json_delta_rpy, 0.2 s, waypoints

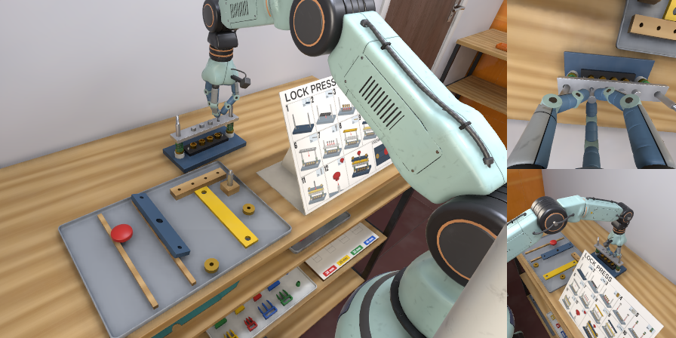R 664 -44 120, -1 2 -100, 35 94 2, 10, tips 0 -12 146, 12 7 146, -11 7 146. Base. Camera -29 428 612, 57 -52 -64, -61 -79 9

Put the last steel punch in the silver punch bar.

{"arm": {"position": {"x": 0.0, "y": 0.0, "z": -7.0}, "rotation": {"roll": -0.1, "pitch": 0.2, "yaw": 0.0}, "grip": 0.00, "thumb": {"thumb_x": 0.0, "thumb_y": 3.9, "thumb_z": -1.9}, "index": {"index_x": -5.5, "index_y": -3.5, "index_z": -3.1}, "middle": {"middle_x": 5.0, "middle_y": -2.5, "middle_z": -2.6}}, "base": {"forward": -0.1, "left": 0.0, "turn_left": 0.0}}
